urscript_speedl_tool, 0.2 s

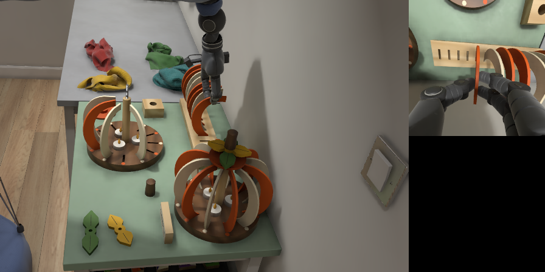R 114 646 1160, 16 98 13, -21 -9 97, 0, tips 0 -12 176, 15 10 178, -15 10 177. Base. Camera 830, 8 57 82, 99 -13 0

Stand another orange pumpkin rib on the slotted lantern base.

speedl(in_tool([-0.002, 0.005, -0.001, 0.00, 0.00, 0.00]), a=5)
rq_move(255)
set_thumb([0.000, 0.000, 0.000])
set_index([0.000, 0.000, 0.000])
set_middle([0.000, 0.000, 0.000])
set_base([0.000, 0.000, 0.00])
